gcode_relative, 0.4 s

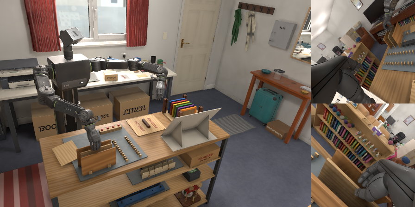R 722 -119 162, -1 2 -100, 100 -4 -1, 12, tips 12 27 105, 18 52 106, 3 51 105, -11 52 103, -23 53 92. L 623 425 315, 15 -15 -98, -69 69 -21, 81, tips 13 10 103, 18 -89 104, 3 -90 105, -11 -90 102, -24 -88 86. Base. Camera 1715 -583 1079, -65 59 -48, 63 77 9

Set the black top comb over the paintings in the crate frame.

T1 G91 G1 X-21.3 Y13.5 Z19.1 A-0.1 B-0.1 C11.5 S11.8
